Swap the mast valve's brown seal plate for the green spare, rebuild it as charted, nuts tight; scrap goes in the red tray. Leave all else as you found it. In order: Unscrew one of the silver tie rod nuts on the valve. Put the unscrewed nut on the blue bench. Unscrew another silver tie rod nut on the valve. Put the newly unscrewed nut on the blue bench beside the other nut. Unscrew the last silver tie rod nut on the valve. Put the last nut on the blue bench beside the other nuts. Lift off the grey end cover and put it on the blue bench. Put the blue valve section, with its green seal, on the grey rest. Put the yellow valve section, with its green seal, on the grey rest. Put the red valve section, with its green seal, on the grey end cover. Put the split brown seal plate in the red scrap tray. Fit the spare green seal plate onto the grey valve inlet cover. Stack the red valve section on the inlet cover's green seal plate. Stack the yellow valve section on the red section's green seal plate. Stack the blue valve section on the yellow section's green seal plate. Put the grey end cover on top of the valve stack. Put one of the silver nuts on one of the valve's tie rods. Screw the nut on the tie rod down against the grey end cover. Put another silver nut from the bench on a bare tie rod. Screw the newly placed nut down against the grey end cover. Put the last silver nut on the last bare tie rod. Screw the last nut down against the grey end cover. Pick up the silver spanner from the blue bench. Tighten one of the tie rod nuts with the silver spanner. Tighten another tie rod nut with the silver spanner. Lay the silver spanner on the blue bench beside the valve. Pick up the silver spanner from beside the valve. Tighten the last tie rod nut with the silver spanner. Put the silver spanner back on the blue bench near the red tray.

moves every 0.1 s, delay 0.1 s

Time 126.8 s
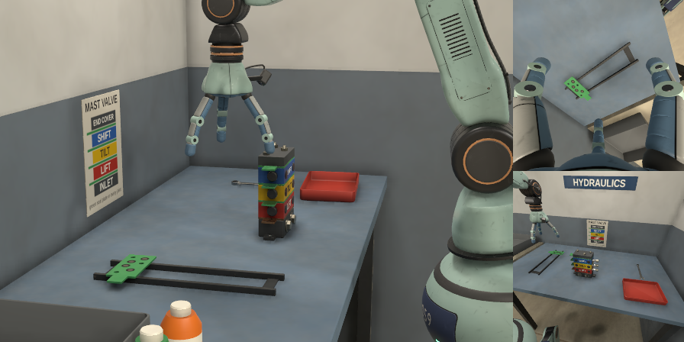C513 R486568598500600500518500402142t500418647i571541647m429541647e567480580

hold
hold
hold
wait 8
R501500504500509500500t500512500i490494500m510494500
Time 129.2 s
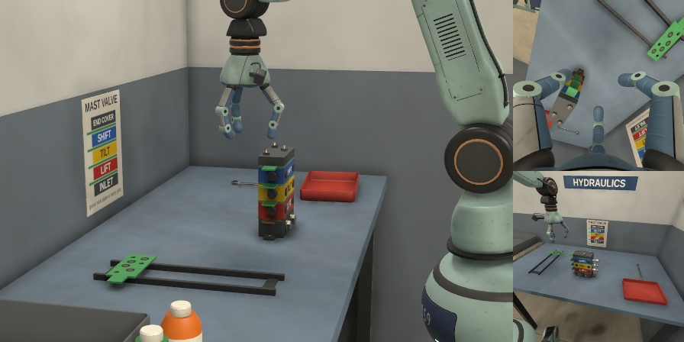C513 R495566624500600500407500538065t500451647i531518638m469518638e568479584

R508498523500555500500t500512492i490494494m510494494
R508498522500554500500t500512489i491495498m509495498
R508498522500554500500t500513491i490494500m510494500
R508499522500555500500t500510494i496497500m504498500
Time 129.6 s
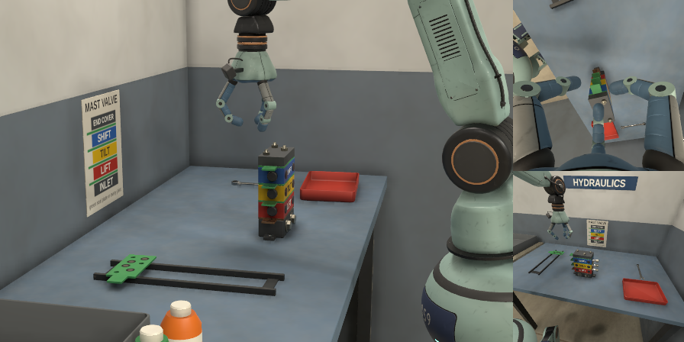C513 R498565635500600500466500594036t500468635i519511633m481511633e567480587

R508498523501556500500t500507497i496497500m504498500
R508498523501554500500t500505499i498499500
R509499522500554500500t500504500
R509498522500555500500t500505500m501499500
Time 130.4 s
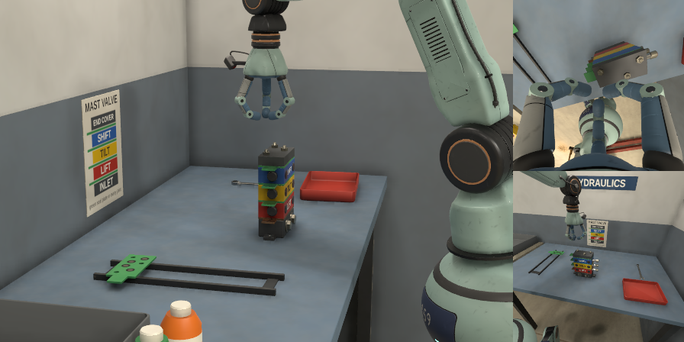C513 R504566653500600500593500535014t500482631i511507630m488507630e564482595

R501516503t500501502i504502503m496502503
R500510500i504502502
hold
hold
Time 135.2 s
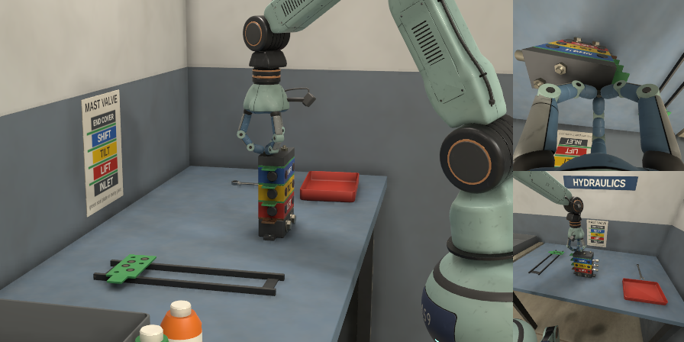C513 R504583653500600500466500406007t500489632i511507632m490506633e560484598

R501501499500446500500
R501501499500446500500
R501500499500449500500t500510494i486491488m514491488
R501500499500470499500t500503498i495497496m505497496
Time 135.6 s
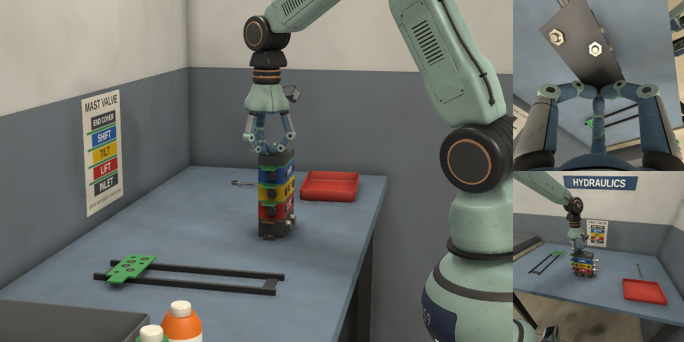C513 R504583653499600500545500411007t500489632i510506632m490506633e560484598

R501500500500490499500t500499500i501501500m499501500
Rt500497500i503502500m497502500
Rt500495500i505503500m496503500
Ri504502500m495503500
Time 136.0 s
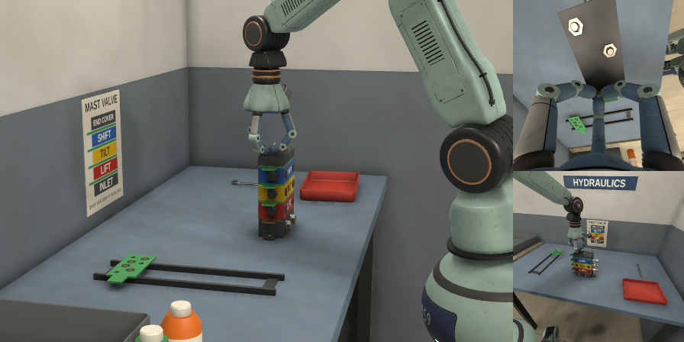C513 R505583653500600500553500415013t500486632i513508632m488507632e560484598

Rt500497500
Rm498501500
hold
hold
R500499500500504500500
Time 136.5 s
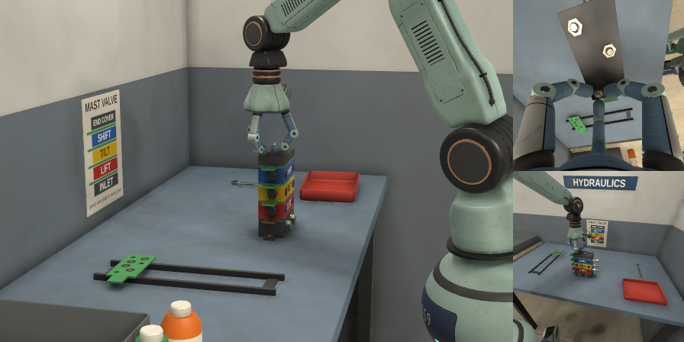C513 R505583653500600500552500415019t500483632i515509632m485509632e560484598

R500499500500524500500
R500498500500546500500
R500499500500555500500
R500500500500557500500
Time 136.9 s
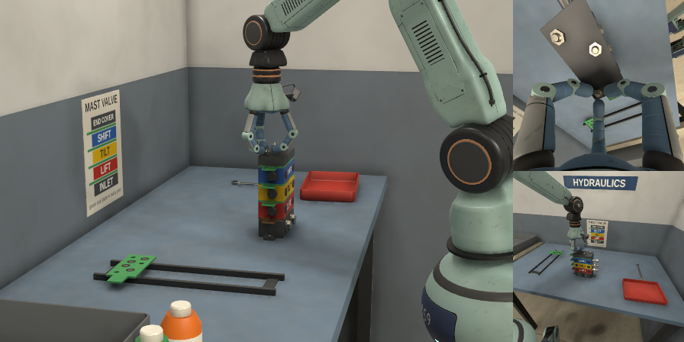C513 R505583653500600500507500400019t500483632i515509632m485509632e560484598

R500500500500556500500
R500500500500557500500
R500500500500558500500
R500500500500557500500
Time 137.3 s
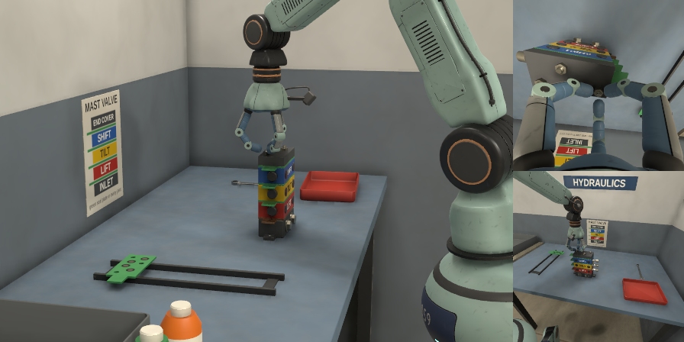C513 R505583653500600500428500430019t500483632i515509632m485509632e560484598

R500500500500556500500
R500500500500557500500
R500500500500557500500
R500500500500557500500
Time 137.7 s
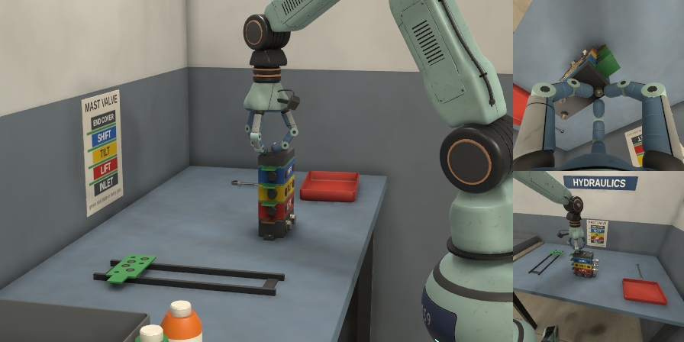C513 R505583653500600500400500509019t500483632i515509632m485509632e560484598

R500500500500558500500
R500500500500558500500
R500500500500556500500
R500500500500558500500
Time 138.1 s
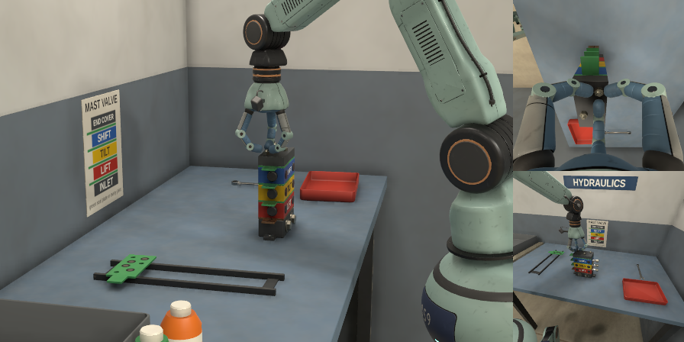C513 R505583653500600500443500582019t500483632i515509632m485509632e560484598

R500500500500558500500
R500500500500558500500
R500500500500556500500
R500500500500557500500
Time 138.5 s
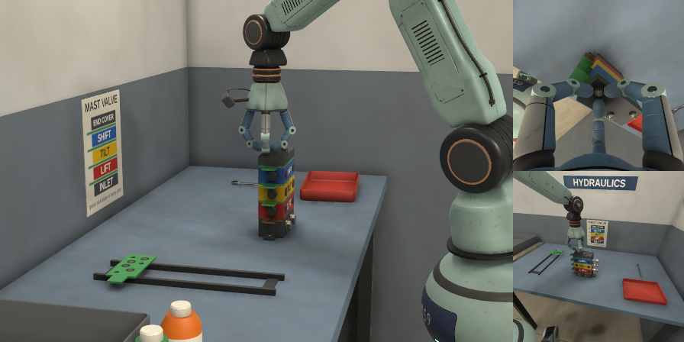C513 R505583653500600499526500597019t500483632i515509632m485509632e560484598

R500501500501558500500
R500502500501557500500t500505500i496498500m504497500
R500502499500557500500
R500501500500553500500t500505500i496498500m504497500
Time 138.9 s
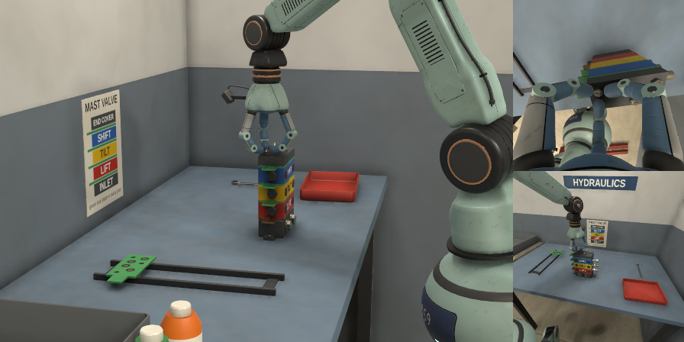C513 R505583653500600500591500542015t500485632i513508632m486508633e560484598

R500501500500533500500t500504500i496497500m504497500
R500501500500512500500t500499500i496497500m504498500
Ri501500500m505498500
R500501500t500503498i496497497m505498496
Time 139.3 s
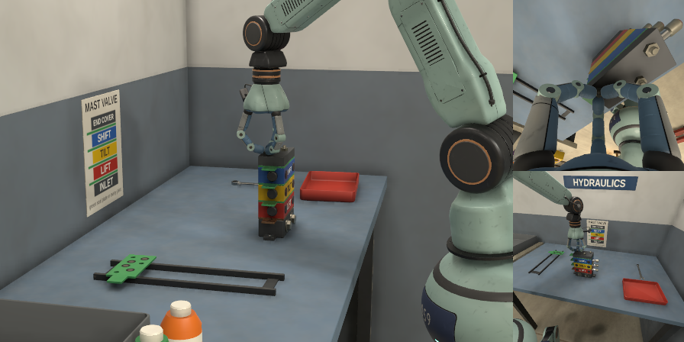C513 R505583653500600500600500502008t500487632i511506633m490505633e560484598

R499501500500495500500
R499501501500475500500
R500501500500454500500i495497496m504497496
R500501500500444500500t500504498i494496496m505497496
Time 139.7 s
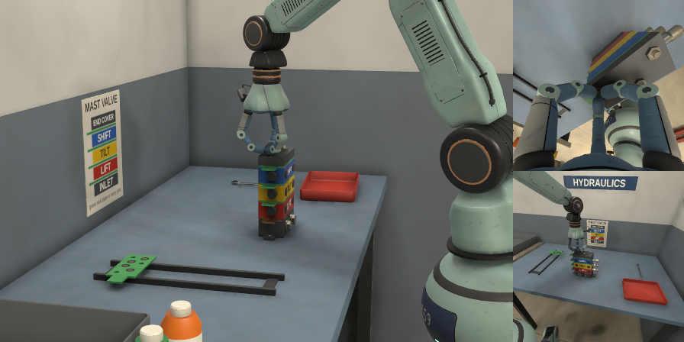C513 R504583653500600500596500528008t500488632i511506632m490505632e560484598

R500501500500443500500m506496496
R500501500500441500500t500505497i493495495m507496495
R499501500500441500500
R499501500500442500500t500506496i491494494m508495494
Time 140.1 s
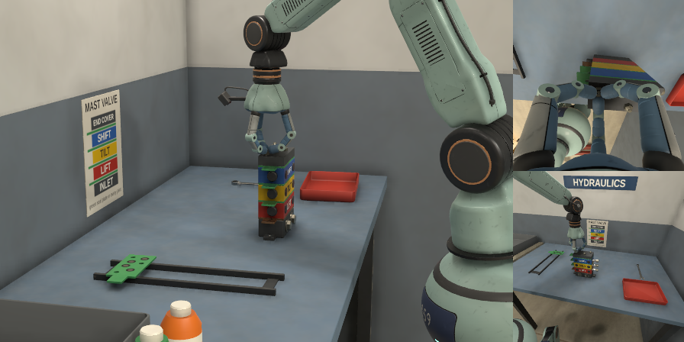C513 R505583653500600500541500591008t500488632i511506632m490506632e560484598

R499501500500443500500
R499501500500442500500t500507496i490494493m509494493
R500501499500443499500t500508495i489493492m510494492
R500501499500442499500
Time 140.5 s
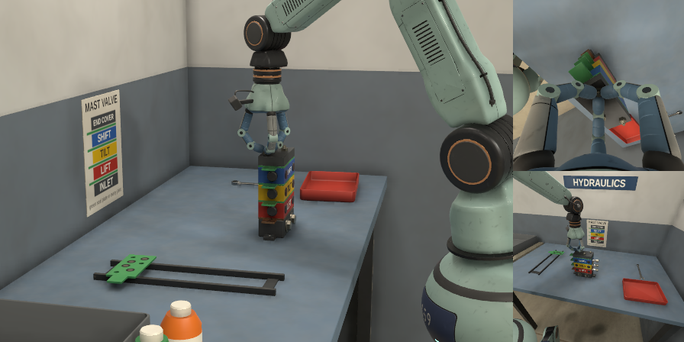C513 R505583653499600500457500590008t500488632i510507632m490506632e560484598

R499501499499442500500t500508494i488492490m511493491
R500501499499442500500
R500501499500442500500t500509493i487491489m513492490
R500501499500443500500
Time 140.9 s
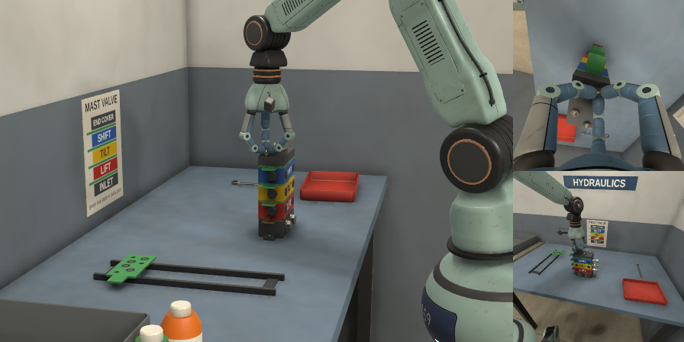C513 R504583653500600500403500525007t500488632i510507632m490506632e560484598

R500501499500442500500t500511493i486491488m514492489
R500501499500441500500t500511492i485490487m515491488
R500501499500442500500
R500501499500443499500t500512491i484490486m516491487
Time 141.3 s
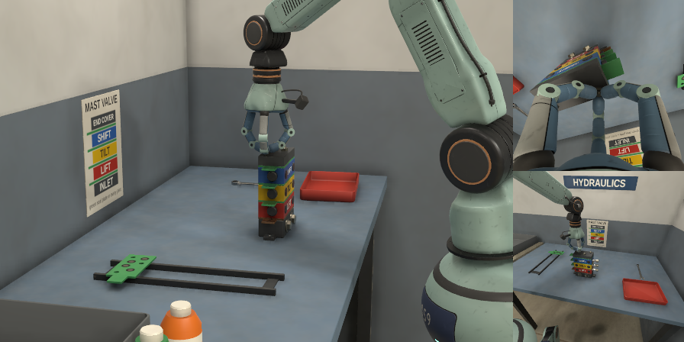C513 R504583653499600500419499442007t500488632i510506632m490506632e560484598

R501501499500442500500i483490485m516490486
R501501499500442500500
R501501499500443500500t500514490i482489484m517490485
R501501499500443500500
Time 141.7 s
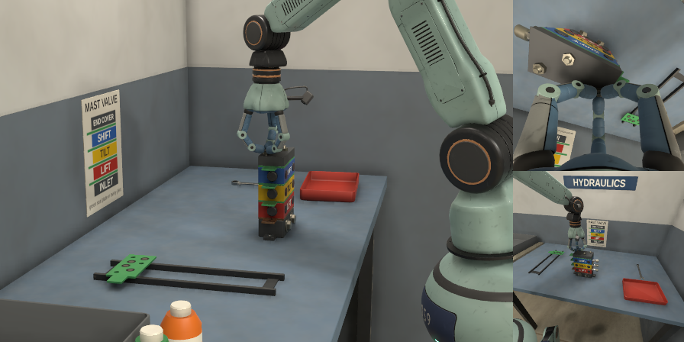C513 R504583653500600500493500400007t500488632i510506632m490506632e560484598

R501501500500447500500t500511492i486491488m514492489
R501500500500466500500t500504498i495497497m505497497
R501500500500488500500t500499500i501500500m499500500
Rt500496500i503502500m497502500
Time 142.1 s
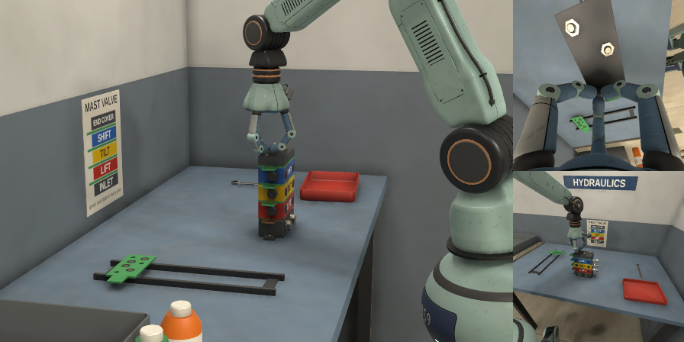C513 R504583653500600500552500414007t500488632i510506632m490506633e560484598

Rt500495500i505503500m496503500
R500500500i504502500
Rm497502500
Rt500499500
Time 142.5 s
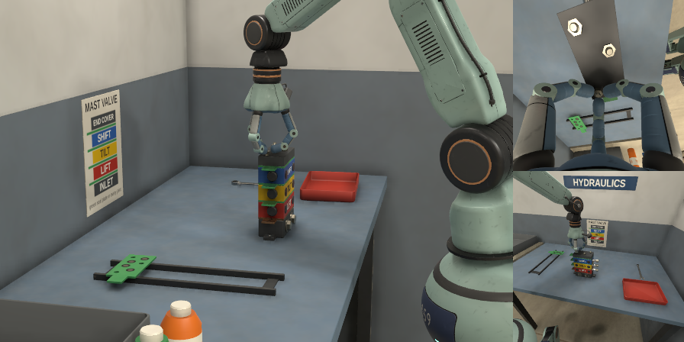C513 R505583653500600500552500415017t500483632i514509632m487508633e560484598

hold
hold
R500499500500504500500
R500498500500524500500
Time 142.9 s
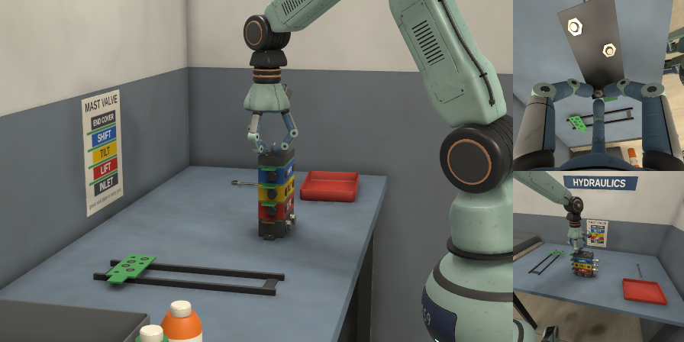C513 R504583653500600500550500413018t500483632i515509632m485509632e560484598

R500498500500545500500
R500499500500554500500
R500500500500558500500
R500500500500557500500
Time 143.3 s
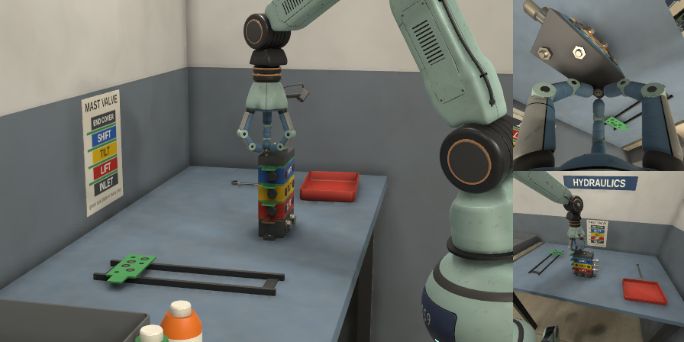C513 R504582653500600500476500403018t500483632i515509632m485509632e561484597

R500500500500557500500
R500500500500558500500
R500500500500557500500
R500500500500557500500
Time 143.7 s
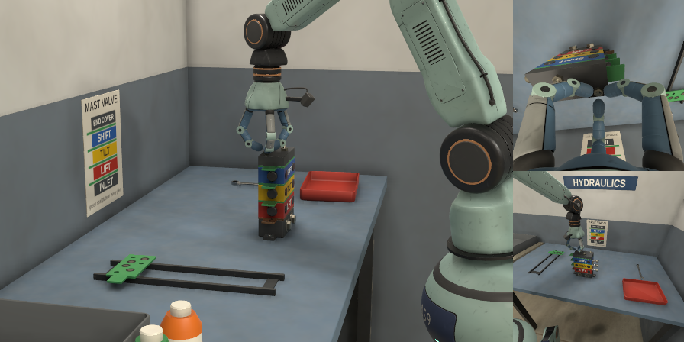C513 R505582653500600500410500457018t500483632i515509632m485509632e561484597

R500500500500557500500
R500500500499557500500
R500500500499557500500
R500500500500558500500
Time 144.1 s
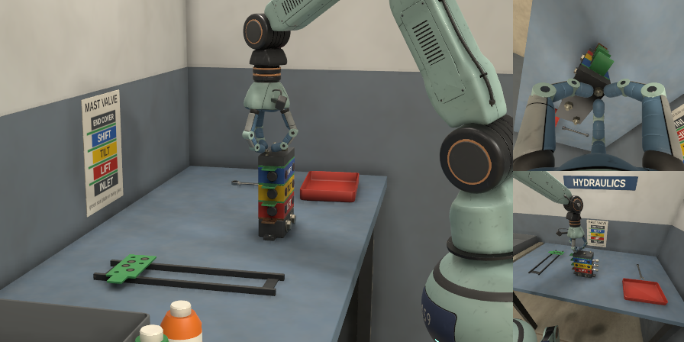C513 R505582653500600499409500541018t500483632i515509632m485509632e560484598

R500500500500556500500
R500500500500556500500
R500501500500558500500
R500501500500558500500
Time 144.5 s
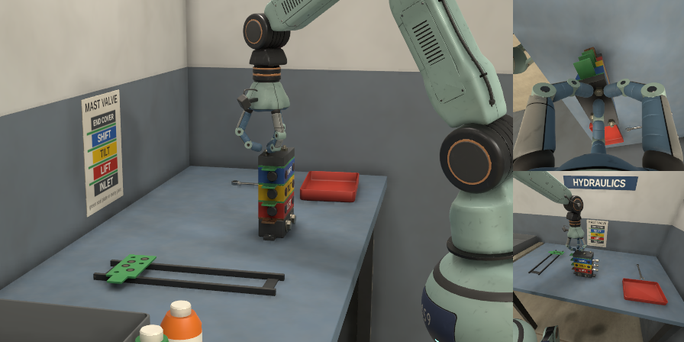C513 R504582653500600500472500596018t500483632i515509632m485509632e560484598

R500500500500557500500
R500500500500557500500
R500500500501558500500
R500501500501557500500
